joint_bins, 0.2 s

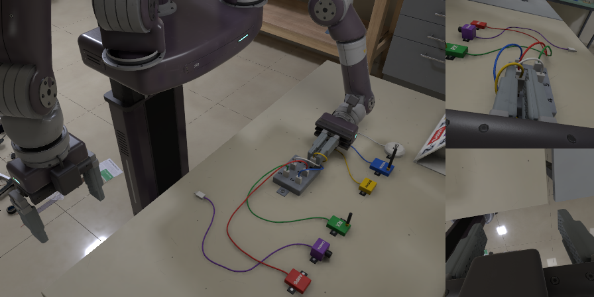R joints 60 25 12 112 0 31 -60, 239 -499 226, 0 0 -100, 0 -100 0, 94. L joints 11 66 70 24 -104 -84 -160, 405 36 54, -1 -98 -17, -100 1 1, 13. Torso joints 840. Base. Camera 678 -666 717, -47 58 -66, 78 63 0

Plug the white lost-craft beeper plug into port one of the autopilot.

128 128 128 128 128 128 128 255 128 129 129 128 130 129 126 1 128 128 128 128
